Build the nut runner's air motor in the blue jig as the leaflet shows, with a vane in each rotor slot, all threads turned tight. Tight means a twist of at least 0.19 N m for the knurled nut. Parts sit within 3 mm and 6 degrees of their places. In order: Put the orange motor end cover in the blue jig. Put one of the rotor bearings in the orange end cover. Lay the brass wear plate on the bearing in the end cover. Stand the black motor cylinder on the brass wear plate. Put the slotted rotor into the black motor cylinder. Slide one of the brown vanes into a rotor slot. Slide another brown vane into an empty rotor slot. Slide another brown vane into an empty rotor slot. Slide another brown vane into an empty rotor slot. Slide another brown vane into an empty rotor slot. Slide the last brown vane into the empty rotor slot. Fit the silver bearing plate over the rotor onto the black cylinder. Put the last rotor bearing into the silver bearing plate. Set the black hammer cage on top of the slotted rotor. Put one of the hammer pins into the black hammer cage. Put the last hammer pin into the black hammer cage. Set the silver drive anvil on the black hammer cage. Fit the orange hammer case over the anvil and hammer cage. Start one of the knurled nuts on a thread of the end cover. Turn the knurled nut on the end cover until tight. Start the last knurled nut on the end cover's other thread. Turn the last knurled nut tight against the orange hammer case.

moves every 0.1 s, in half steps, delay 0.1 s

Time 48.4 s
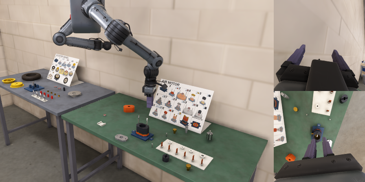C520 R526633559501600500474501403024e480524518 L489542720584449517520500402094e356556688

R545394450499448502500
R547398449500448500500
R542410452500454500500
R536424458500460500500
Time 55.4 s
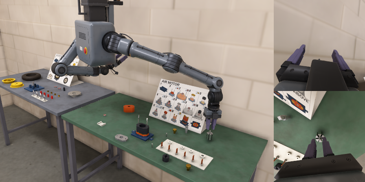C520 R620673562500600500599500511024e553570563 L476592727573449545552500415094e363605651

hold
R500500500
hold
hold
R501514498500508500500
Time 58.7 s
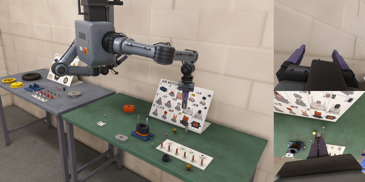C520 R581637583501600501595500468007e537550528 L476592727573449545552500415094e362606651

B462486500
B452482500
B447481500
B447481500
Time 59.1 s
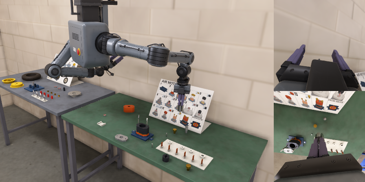C520 R571637570500600501595500468007e527550515 L466592714573449545552500415094e352606638

B450482500
B457484501
B468488501
B482493500
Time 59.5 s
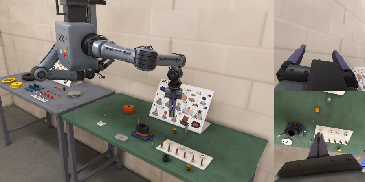C520 R556637551500600500595500468007e512550497 L451592695573449545552500415094e337605620

hold
hold
hold
hold
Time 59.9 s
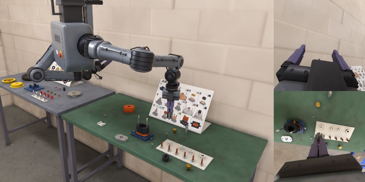C520 R553637548501600501595500468007e509550493 L448592692573449545552500415094e334606616

hold
hold
R485490510500516500500
R465480521500536500500
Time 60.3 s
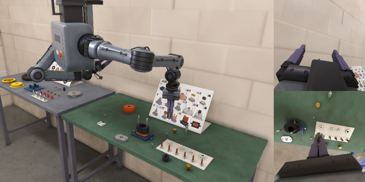C520 R553637548500600501595500468007e509550493 L448592692573449545552500415094e335606616

R447474535500558500500
R431472545500574500500
R422478549499584502500e507492504
R417490552499588502500e513490512
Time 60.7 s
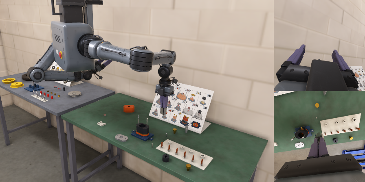C520 R542632555501600500574499433007e508550492 L448592692573449545552500415094e335606616

R417512552499588502500e520494518
R420536550500586500500
R432564543502574501500
R447588535501558502500
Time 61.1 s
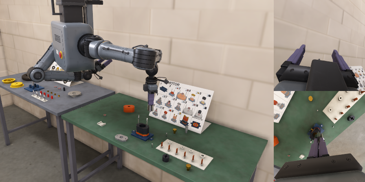C520 R525634564501600500525499403007e512549497 L448592692573449545552500415094e335606616

R467596520499536502500
R485588510500518500500
R495564503501508498500
R498540499
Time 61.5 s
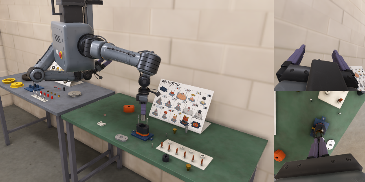C520 R515655571500600500487500401007e517557504 L448592692573449545552500415094e335606616

R500518500500502500500
hold
hold
hold
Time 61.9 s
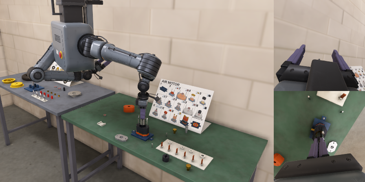C520 R515660571500600500485500401007e518559505 L448592692573449545552500415094e335606616

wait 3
R501500498502498501500
R501506498502496501500
R501508498500496500500
R500508500
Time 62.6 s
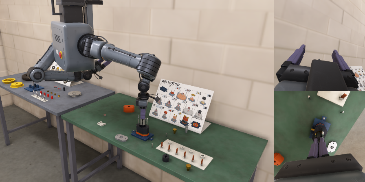C520 R515661571500600500486500401007e517560504 L448592692573449545552500415094e334606616

R499508502
R500510500
R500510500
R500510500
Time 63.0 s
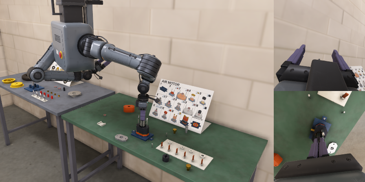C520 R515663571500600500487500401007e517560505 L448592692573449545552500415094e334606616

R500508500
R500508500
R502508501
R502508501
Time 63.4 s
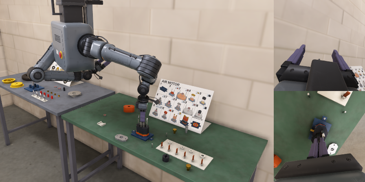C520 R514666571500600500487500401007e518562506 L448592692573449545552500415094e334606616

R500508500e503500505
R500510500e503498503
R502510501e502500501
R500508500e501502502
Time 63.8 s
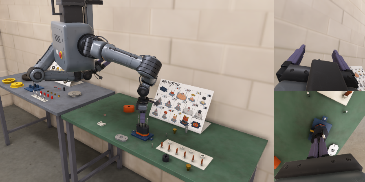C520 R515668571500600500487500401007e518562507 L448592692573449545552500415094e335605616

R500508500
R500508500
R500510500
R501510498
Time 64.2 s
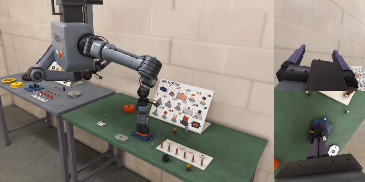C520 R515670571500600500487500401007e518563507 L448592692573449545552500415094e335605616

R501508498
R500508500
R500510500
R500510500
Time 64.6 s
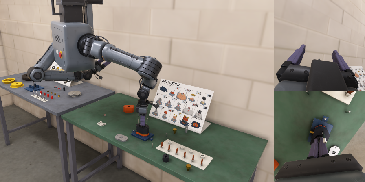C520 R515673571500600501487500401007e518564508 L448592692573449545552500415094e335605616

R501506498
R501502498
hold
hold
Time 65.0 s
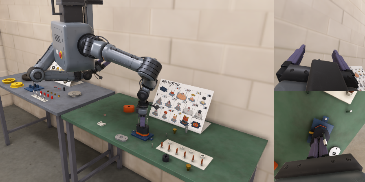C520 R515674571500600501487501401007e518564508 L448592692573449545552500415094e335605616

R500500500500500500510
R500500500500500500509
hold
hold
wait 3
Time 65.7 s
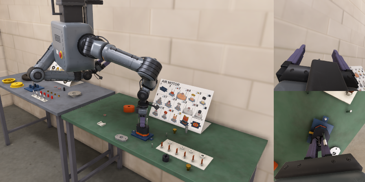C520 R515674571500600501487501401016e518564508 L448592692573449545552500415094e335605616

hold
R500478500
R501454498
R503432497500498500500
R506420493500494500500
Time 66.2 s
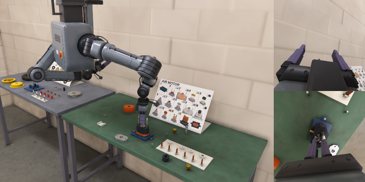C520 R515667571500600501487501401016e518562506 L448592692573449545552500415094e334605616

R521424477500480500500
R536436458498464499500
R553462438498446499500
R565488425500432500500
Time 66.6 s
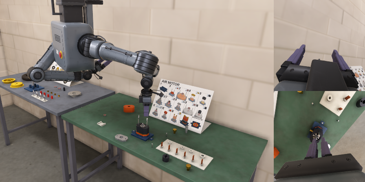C520 R521652564501600501508501400016e513555498 L448592692573449545552500415094e334605616

R571516418500426500500
R571540418500428500500
R563564428500434500500
R553578438501444498500
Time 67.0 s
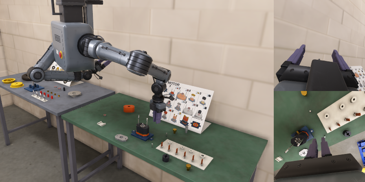C520 R537657547500600501558501419016e506553490 L448592692573449545552500415094e334605616

R537582456501460498500e516516517
R522578475499476498500e524516525
R511556491501488498500
R503536497
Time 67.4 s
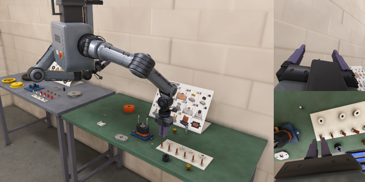C520 R544675539500600500578500437016e509557493 L448592692573449545552500415094e335606616

R501518498
hold
hold
hold
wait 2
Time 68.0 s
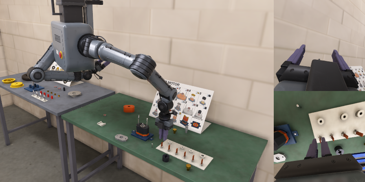C520 R544678539500600501578500437016e510558495 L448592692573449545552500415094e335606616

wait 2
R499512498498498499500
R498522493
R497522495
R501516498500500500484
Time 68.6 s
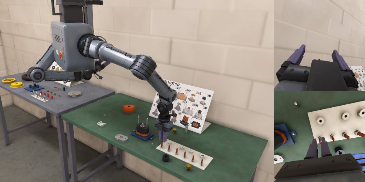C520 R544681538500600500578500438016e511559496 L448592692573449545552500415094e335606616

R500512500
R500506500
R500502500
hold
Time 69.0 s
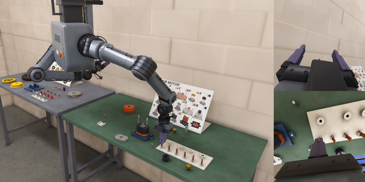C520 R544683538500600500579500438003e511560497 L448592692573449545552500415094e335606616

hold
R500478500
R496450505500498500500
R486422519500492500500
R473406536499486502500
